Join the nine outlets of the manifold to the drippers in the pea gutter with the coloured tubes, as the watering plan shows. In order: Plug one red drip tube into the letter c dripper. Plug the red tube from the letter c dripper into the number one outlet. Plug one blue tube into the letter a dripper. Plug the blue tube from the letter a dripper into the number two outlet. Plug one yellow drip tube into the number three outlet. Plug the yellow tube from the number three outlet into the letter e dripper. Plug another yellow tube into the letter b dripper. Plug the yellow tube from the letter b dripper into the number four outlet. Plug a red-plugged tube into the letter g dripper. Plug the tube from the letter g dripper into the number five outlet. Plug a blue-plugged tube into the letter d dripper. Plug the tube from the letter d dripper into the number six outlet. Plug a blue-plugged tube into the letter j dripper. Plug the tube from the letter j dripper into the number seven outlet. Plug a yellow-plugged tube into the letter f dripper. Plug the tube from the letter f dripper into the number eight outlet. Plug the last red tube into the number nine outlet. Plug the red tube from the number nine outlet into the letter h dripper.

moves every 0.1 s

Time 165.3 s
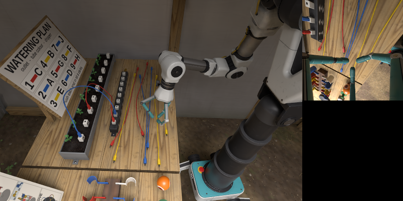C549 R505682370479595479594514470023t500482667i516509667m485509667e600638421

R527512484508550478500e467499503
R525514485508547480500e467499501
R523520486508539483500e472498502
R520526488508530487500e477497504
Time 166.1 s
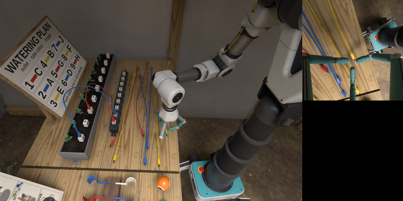C549 R518696365500600500559500419023t500482667i516509667m485509667e585637423

hold
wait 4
R501500499
hold
hold
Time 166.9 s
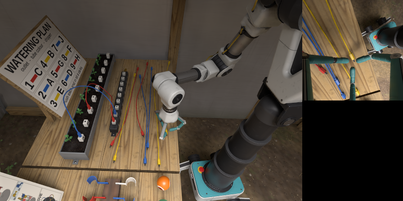C549 R518697364500600500559500419023t500482667i516509667m485509667e584637423

hold
R500508504500504500500e499497508
R499516508500507500500e497494515
R498521510500508500500e494492520
R498521509500507501500e492491521
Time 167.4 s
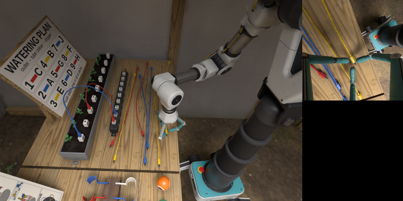C549 R518701366501600500554500416023t500482667i516509667m485509667e584636426

R499518506e492492518
R501515503e493493514
R501510501500501500500
hold
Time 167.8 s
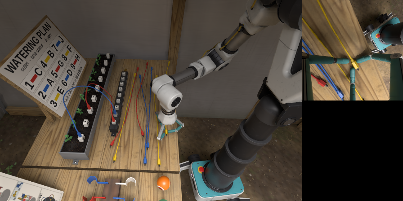C549 R517705368500600500551500414022t500483666i515509667m485509667e581634431

Rt500499502
Ri500500501
Rt500500501i498499500m501499500
Rt500502499i495497498m504497498
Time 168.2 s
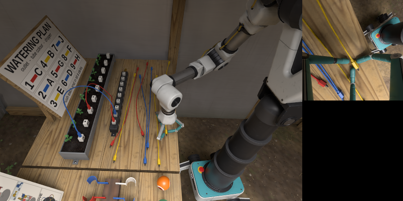C549 R517706368500600500551500414021t500483665i515509666m485509666e581634431

Rm505497498
R502502499t500502500e498498504
R502500499i498499500m503499500e495496507
R502496499e492494510
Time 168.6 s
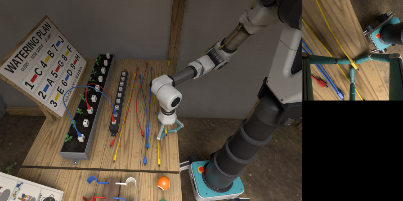C549 R517706368500600500551500414016t500485664i513507665m487506665e580633431

R502492499e490493511
R502487499i497499499e487491514
R502481499e483488517
R501476499e479485519
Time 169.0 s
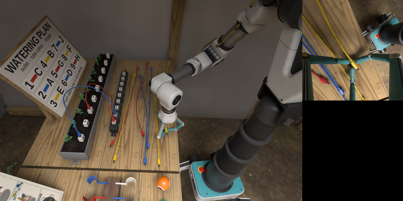C549 R517702368500600500551500414016t500485665i513507666m487506666e576631435

R501474499e478484519
R501480499e483487514
R501488499
hold
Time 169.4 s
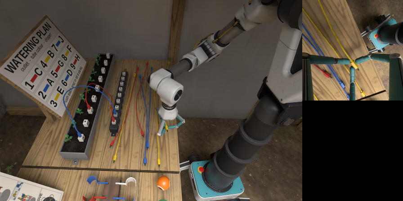C549 R517697368500600500551500414016t500485665i513507666m487506666e571627439

hold
hold
hold
R499498501496495504500t500503499i494498498m505499498
R497496503493489509500t500505497i492497496m507498496
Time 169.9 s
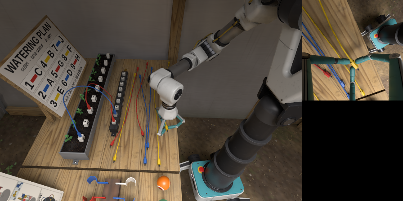C549 R517696368499600499553499415015t500486665i513507666m488506666e570627440

R495495505488483515500
R494494507485478520500t500505498i491496496m508497497
R492493508481473524500t500504499
R490492510480469527500
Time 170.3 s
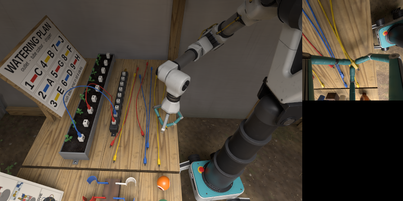C549 R513695369481596480572500430012t500488664i512507666m489505665e578620453

R487489512480467528500t500504499i491495496m508497497
R484486514481466530500
R480484517484468532500
R478483520487472533500t500505498i490494495m507498497
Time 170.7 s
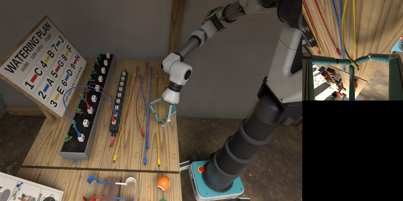C549 R508690371465581453590515459010t500489665i512508666m491503665e584604470

R480486519491480528500
R483489516495488522500
R488492511498493516500i490493496e490477512
R493493505498495513500t500505498
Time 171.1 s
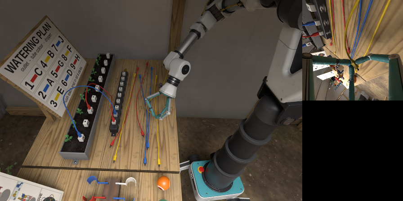C549 R502686376456569443590534471010t500490665i512508667m491502665e583593477

R495492503498495512500
R494494504499497511500e474475507
R492495506500497511500e465469506
R489492509501497516500e471473505
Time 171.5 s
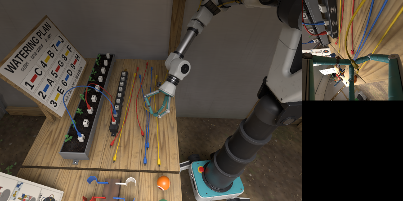C549 R498685378450562440586545475009t500490665i512508667m491502665e576587479

R484487513503495525500e485482504
R477486519506495531500
R468486522510497534500
R460488524512500533500
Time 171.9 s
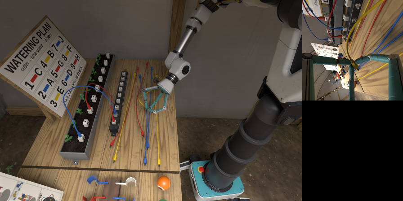C549 R490680384435548441569570482009t500490665i512508667m491502665e573583480

R453490525514502531500
R451491527517503529500
R450492526519504528500
R451493526521504527500
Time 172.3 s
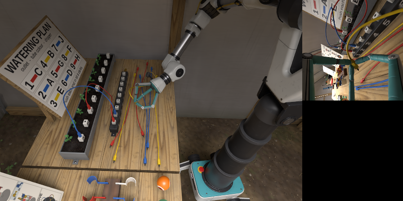C549 R473677393421536450543590496009t500490665i512508667m491502665e575589478

R452493525522504527500
R454495522523504525500
R457498517522503523500
R462503509520502519500
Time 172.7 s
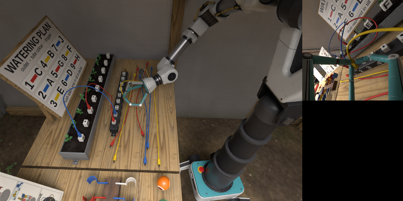C549 R458675401412524460518597518009t500490665i512508667m491502665e574597473

R467507501517500516500
R473510495514499512500
R478510493512499509500
R485509494509499506500
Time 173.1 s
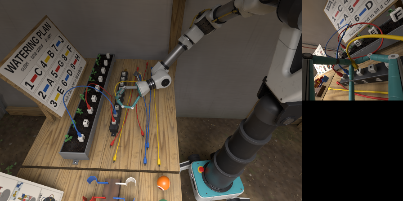C549 R449678400409518462505594533009t500490665i512508667m491502665e570604466

hold
R497502497
R500499498
hold
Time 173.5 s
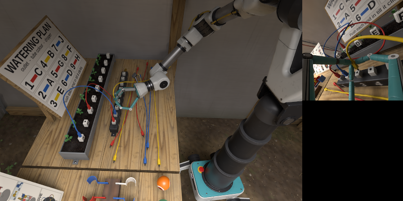C549 R447679400409517462503593536009t500490665i512508667m491502665e568606464

hold
hold
hold
hold
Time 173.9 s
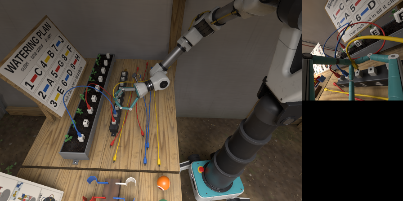C549 R447679400409517463503593536009t500490665i512508667m491502665e568606464

hold
hold
hold
hold
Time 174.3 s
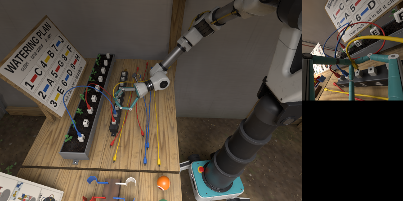C549 R447679400409517463503593536009t500490665i512508667m491502665e568606464

hold
hold
hold
hold
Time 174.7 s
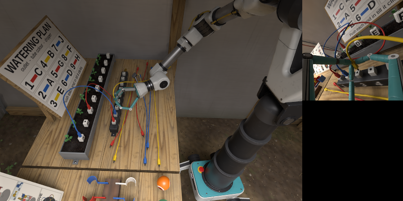C549 R447679400409517463503593536009t500490665i512508667m491502665e568606464

hold
R500500494504500495500
R500502489508500491500t500504499i491494496m506500499
R499502487508500491500t500503499i492494496m505500499
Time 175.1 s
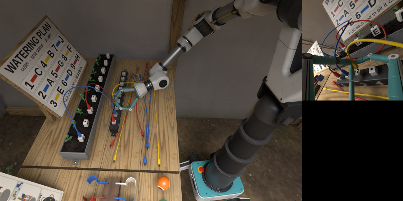C549 R447680398410524464508591540009t500490666i512508667m491502665e568606464

R500503490m505501499
R500503493t500503499i493494497
R499504495
R499504496
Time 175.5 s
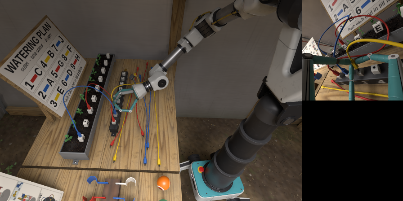C549 R446682396411528464511590543010t500490666i512508668m491502666e569607463

R500504497t500502499m504501499
R501503499
R502503499
R503502499505498498500
